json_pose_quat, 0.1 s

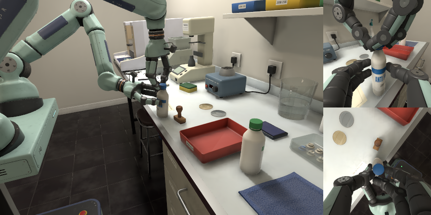R 649 -63 154, 0 0 -100, -86 -52 0, 7, tips 0 -17 175, 15 27 178, -15 -1 173. L 648 -62 82, 71 -66 -24, -68 -73 0, 34, tips 0 33 176, 15 -23 177, -15 -25 178. Camera 413 -834 401, 27 87 -41, 95 -32 -6
{"right": {"position": [0.649, -0.063, 0.154], "rotation": [0.001, -0.871, 0.491, -0.001], "gripper": 0.007, "thumb": [0.000, -0.017, 0.175], "index": [0.015, 0.027, 0.178], "middle": [-0.015, -0.001, 0.173]}, "left": {"position": [0.648, -0.062, 0.082], "rotation": [0.225, 0.733, -0.288, 0.573], "gripper": 0.034, "thumb": [0.000, 0.033, 0.176], "index": [0.015, -0.023, 0.177], "middle": [-0.015, -0.025, 0.178]}}

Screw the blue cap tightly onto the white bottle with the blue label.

{"right": {"gripper": 0.014, "thumb": [0.000, -0.022, 0.175], "index": [0.015, 0.032, 0.178], "middle": [-0.015, 0.005, 0.174]}, "left": {"position": [0.649, -0.061, 0.081], "rotation": [0.225, 0.734, -0.287, 0.573], "gripper": 0.037, "thumb": [0.000, 0.035, 0.176], "index": [0.015, -0.028, 0.177], "middle": [-0.015, -0.030, 0.178]}}
